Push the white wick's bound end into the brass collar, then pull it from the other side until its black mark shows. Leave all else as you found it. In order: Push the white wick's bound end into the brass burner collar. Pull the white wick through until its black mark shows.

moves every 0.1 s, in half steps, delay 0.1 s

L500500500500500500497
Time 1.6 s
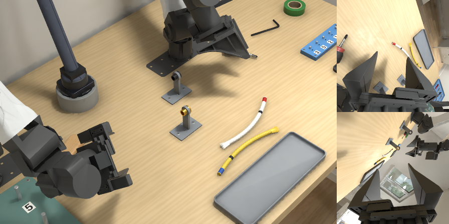C544 R466711441569526568461434565075 L538711513544582463496460408075

L497498496498496509500
L494494489492488520491
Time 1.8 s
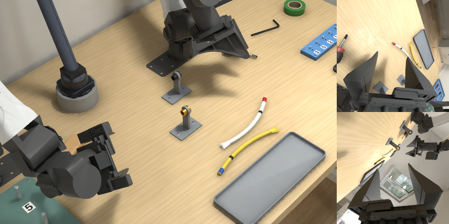C544 R466711442569526568461434565075 L538711513544582463496460408073

L494490479489478535500
L498482468484466550492
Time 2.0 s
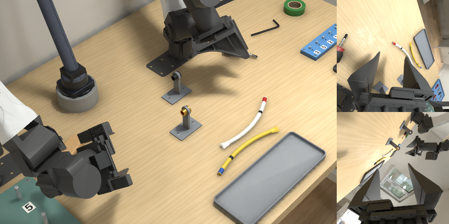C544 R466711441569526568461434565075 L538711513543582463497461408064

L502478459481458557500
L505480452480454563493
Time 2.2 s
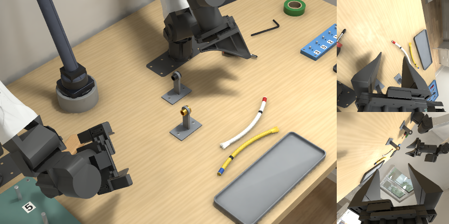C544 R466711441569526568461434565075 L538711512539585464504460409056

L506490450480454565500
L506496450483454567493
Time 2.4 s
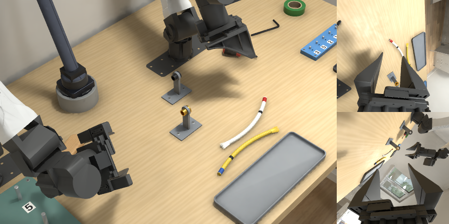C544 R466711442569526568461434565075 L540708508531588465521457412049

L504506450483454569500
L502508449483454567492
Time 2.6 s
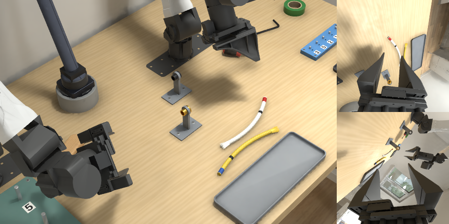C544 R466711441569526568461434565075 L542708505522591465535459416042

L502512451483454567500
L500518451483454567497
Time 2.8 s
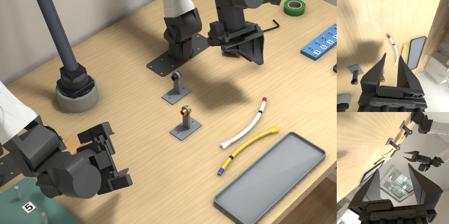C544 R466711441569526568461434565075 L543709502514592464548462421034

L506520450480454565500
L512522447478454564500
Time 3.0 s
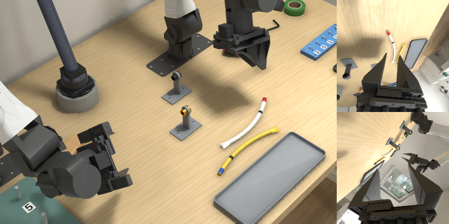C544 R466711441569526568461434565075 L544711499505593462560467427031

L514524446478454562500
L514526448478454562500
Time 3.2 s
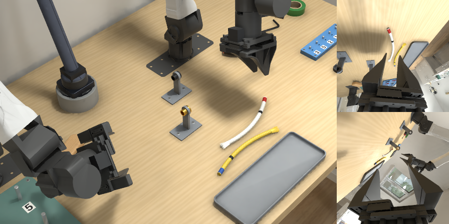C544 R466711441569526568461434565075 L545713496497592460571474434031

L515528452477454560500
L514532458479456557500
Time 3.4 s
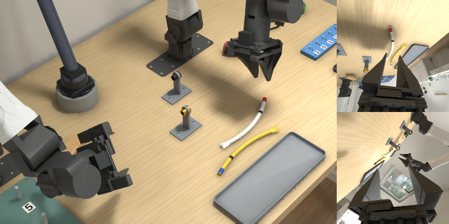C544 R466711441569526568461434565075 L546716494489590457580482442031

L514530467482460551500
L513524475486468540500
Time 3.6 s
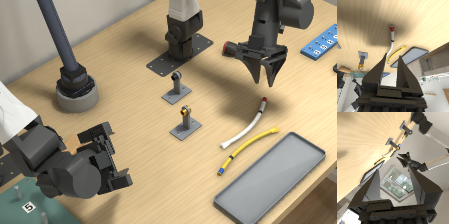C544 R466711441569526568461434565075 L547718493483587453586491450031

L512514479
hold
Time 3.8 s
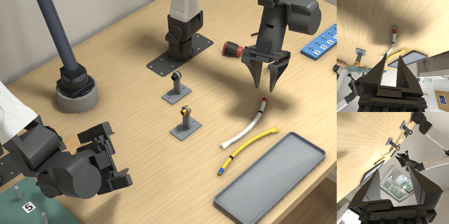C544 R466711441569526568461434565075 L547721492478584451590499457031

hold
L511492485
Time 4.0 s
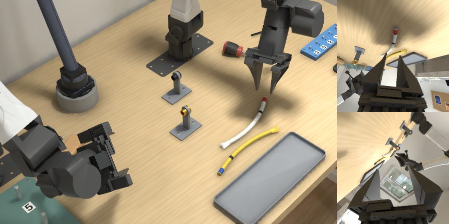C544 R466711441569526568461434565075 L547722492476583450591501459031

hold
hold
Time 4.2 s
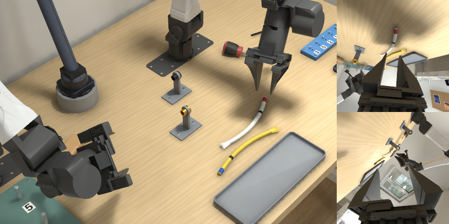C544 R466711441569526568461434565075 L547722492476582449592502460031

L507516484498498498500
L502538481502498498500
L497558476
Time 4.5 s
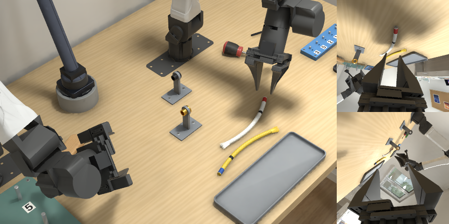C544 R466711441569526568461434565075 L547722492476582448592502460031

L493574477504498497500
L486584482
